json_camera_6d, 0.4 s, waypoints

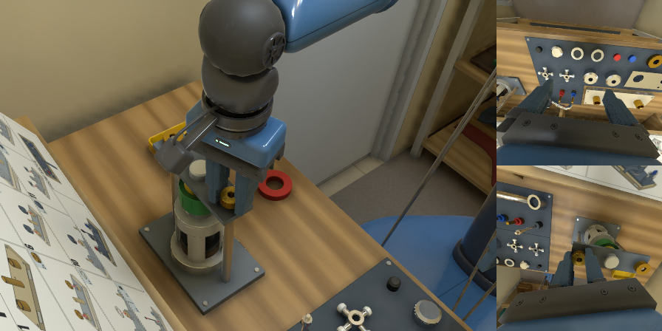R -20 34 653, -6 67 74, -87 -40 30, 24. L 303 140 604, -29 75 59, 54 64 -55, 94. Base. Camera 703, 6 -68 -73
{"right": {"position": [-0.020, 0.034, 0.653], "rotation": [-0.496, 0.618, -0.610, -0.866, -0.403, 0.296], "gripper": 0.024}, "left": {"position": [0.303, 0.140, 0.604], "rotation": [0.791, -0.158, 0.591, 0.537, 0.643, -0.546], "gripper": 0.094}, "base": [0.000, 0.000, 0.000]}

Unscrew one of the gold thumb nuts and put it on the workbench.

{"right": {"position": [-0.020, 0.034, 0.652], "rotation": [0.254, 0.724, -0.641, -0.965, 0.145, -0.218], "gripper": 0.013}, "left": {"position": [0.303, 0.140, 0.604], "rotation": [0.791, -0.158, 0.591, 0.537, 0.643, -0.546], "gripper": 0.094}, "base": [0.000, 0.000, 0.000]}
